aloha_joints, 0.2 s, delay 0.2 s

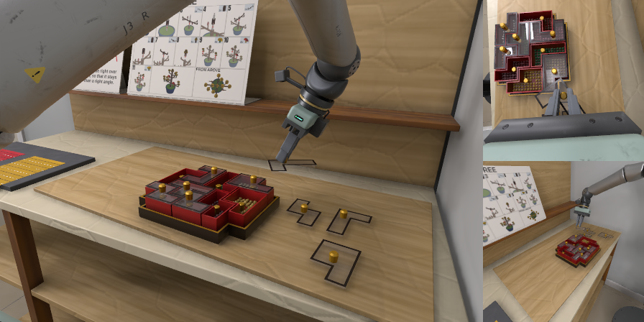R joints 38 50 30 74 2 66 -104, 638 -130 130, 3 42 -91, 100 -6 1, 13. Torso joints 458. Base. Camera -2 -312 346, 86 38 -33, 41 -91 1
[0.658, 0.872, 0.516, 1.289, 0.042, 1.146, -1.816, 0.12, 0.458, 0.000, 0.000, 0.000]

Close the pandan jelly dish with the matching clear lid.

[0.522, 0.904, 0.633, 1.311, -0.152, 1.331, -2.194, 0.00, 0.457, 0.000, 0.000, 0.000]
